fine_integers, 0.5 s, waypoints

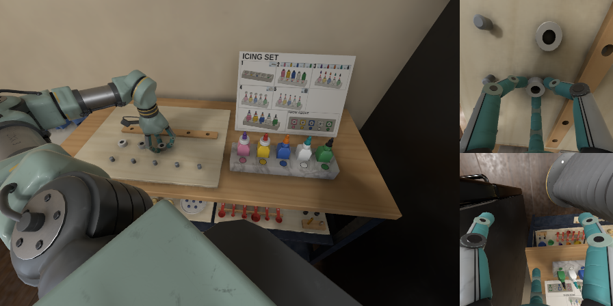R 335 -253 1122, 0 0 -100, 0 100 0, 142, tips 0 -82 147, 71 41 147, -71 41 147. L 286 569 887, 0 1 -100, 24 97 0, 31, tips 0 22 147, 22 -13 147, -19 -11 147. Base. Head 41 49. Camera 82 52 1403, 50 43 -75, 65 -76 0
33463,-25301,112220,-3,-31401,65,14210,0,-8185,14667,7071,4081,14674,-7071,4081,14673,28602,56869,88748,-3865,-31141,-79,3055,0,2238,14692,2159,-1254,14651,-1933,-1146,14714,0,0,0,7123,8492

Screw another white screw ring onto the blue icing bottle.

33453,-25293,112222,139,-31394,24,14210,0,-8180,14669,7068,4080,14675,-7068,4079,14675,30062,54588,91852,-3862,-31134,-82,1218,0,913,14108,619,-327,13877,-306,-148,13851,-14,-24,-6,7098,8494
